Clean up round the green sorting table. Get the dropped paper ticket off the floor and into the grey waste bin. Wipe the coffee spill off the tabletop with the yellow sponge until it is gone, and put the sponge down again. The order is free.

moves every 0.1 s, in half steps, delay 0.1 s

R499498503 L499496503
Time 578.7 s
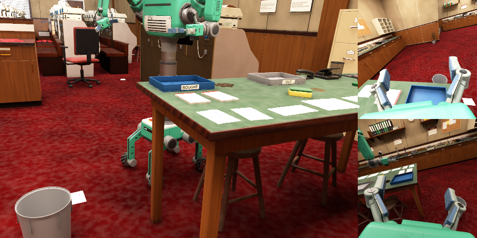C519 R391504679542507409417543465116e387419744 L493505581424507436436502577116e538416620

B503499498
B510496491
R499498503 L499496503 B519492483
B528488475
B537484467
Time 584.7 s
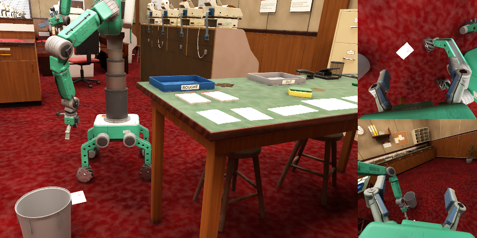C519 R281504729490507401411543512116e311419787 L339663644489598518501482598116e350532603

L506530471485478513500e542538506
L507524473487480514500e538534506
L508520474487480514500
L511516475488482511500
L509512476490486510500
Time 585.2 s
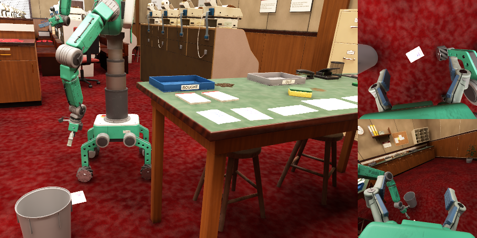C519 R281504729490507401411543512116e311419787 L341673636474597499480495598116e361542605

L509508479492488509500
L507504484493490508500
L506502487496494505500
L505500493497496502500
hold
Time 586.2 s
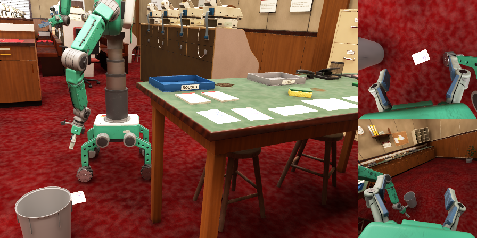C519 R281504729490507401411543512116e311419787 L343676630469594490470500596116e367546606

hold
hold
hold
R502500503 L501498502
R502506503e499510498 L501504502e503508501
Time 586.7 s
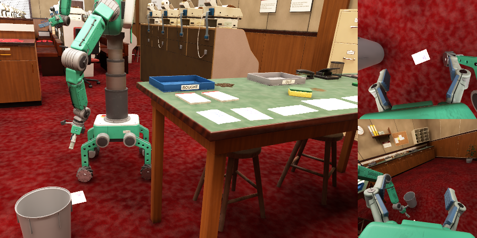C519 R281504729490507401411543512116e311419787 L343676630469594490470500596116e367546606

R501514502e501518497 L501512502e502518499
R503522501e501526497 L502522499e500526500
R503528501e502534499 L500528500e500532500
R502536503e499540498 L501536502e498540501
R502542503e495546499 L501542502e500546504
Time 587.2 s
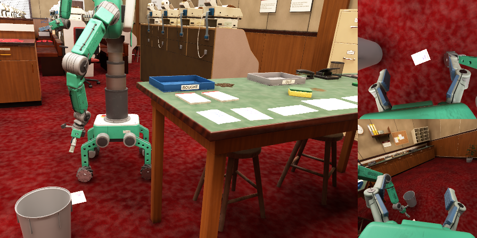C519 R281511729490507401411543512116e310424787 L343682631469594490470500596116e367551606

R501546502e492550498 L500546500e501548509
R501544502e494548497 L500544500e500546507
R501540502e498544497 L501538502e499542503
R502536503e499542498 L501536502e500540500
R502536503e500542500 L501536502e498542501
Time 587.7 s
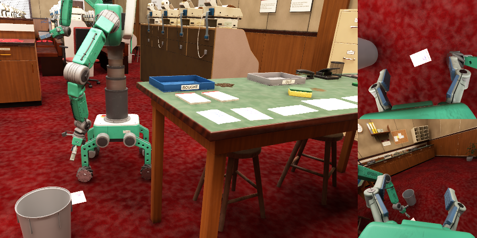C519 R281524729490507401411543512116e309437787 L343695630469594490470500596116e367563607

R501538502e500542500 L501538502e498542501
R501536502e502542499 L500536500e500540500
R501538502e499542498 L500536500e500542500
R504538502e499542498 L501536502e498540501
R504538502e499542498 L501538502e499542503
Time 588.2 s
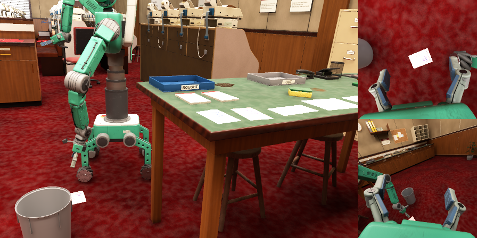C519 R281535729490507401411543512116e309448787 L343706630469594490470500596116e367575607

R501536502e499540498 L500536500e499542503
R501536502e499540498 L500536500e500540500
R501534502e500540500 L500534500e499538498
R502538503e499542498 L500536500e498542501
R502536503e499542498 L500536500e498540501
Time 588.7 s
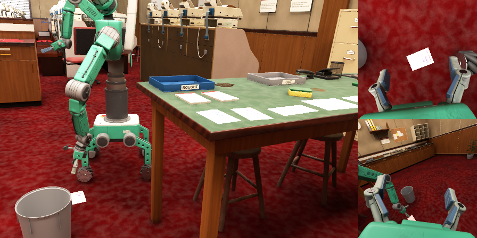C519 R281546729490507401411543512116e309459787 L343717630469594490470500596116e367586607

R501538502e499542498 L501538502e499542503
R501536502e500540500 L501534502e500540500
R501536502e500540500 L501534502e500540500
R501536502e500540500 L500536500e500540500
R503538501e499544498 L500540500e499542503
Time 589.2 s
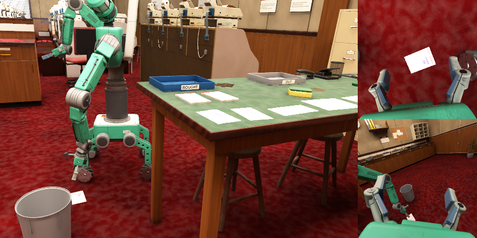C519 R281557729490507401411543512116e309470787 L343728631469594490470500596116e367597607

R503538501e499542498 L500536500e500540500
R502536503e499540498 L500534500e500538500
R502536503e499540498 L500536500e498540501
R501538502e499542498 L501538502e499542503
R501536502e499542498 L500536500e500540500
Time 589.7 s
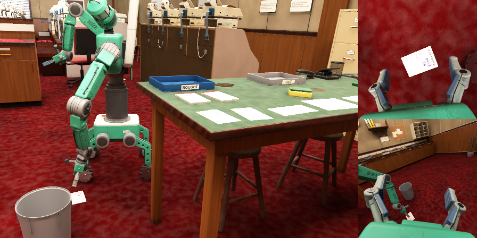C519 R281568729490507401411543512116e309481787 L343739631469594490470500596116e367608607

R501532502e503538501 L500532500e498536497
R501526502e508532502 L500524500e497532490
R501516502e507522500 L500514500e499522494
R503508501e502512499 L502506499e501512497
Le499504503
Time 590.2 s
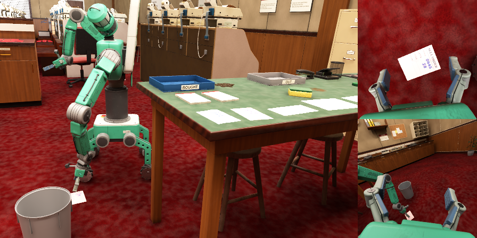C519 R281575729490507401411543512116e311490787 L343747631469594490471500596116e367617605

R502500503
hold
hold
hold
L504528500501500502460
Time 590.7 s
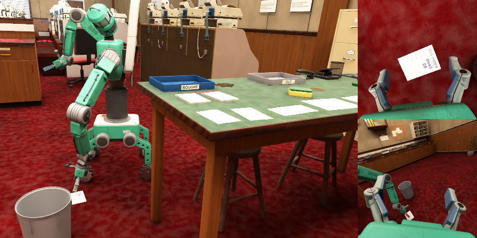C519 R281576729490507401411543512116e311490787 L343747631469594490470500596116e367617606

L508558498501500502460
L509566499498500501460
L505560497498500501460
L504550500500500500471
L504536500
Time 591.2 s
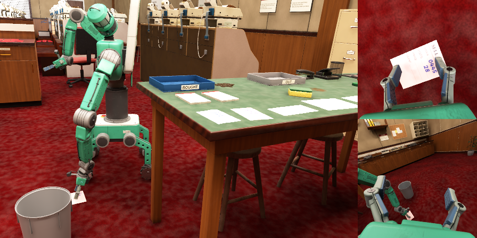C519 R281576729490507401411543512116e311491787 L345763630468594490470500596076e371628617

L500518500
L501506502
hold
hold
hold
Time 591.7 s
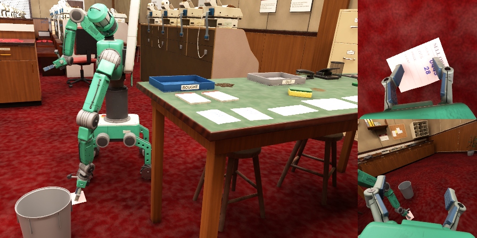C519 R281576730490507401411543512116e310491787 L345765630468594490470499595068e372631623

hold
L500506500498500501490
L500506500498500501490
L500506500500500500490
hold
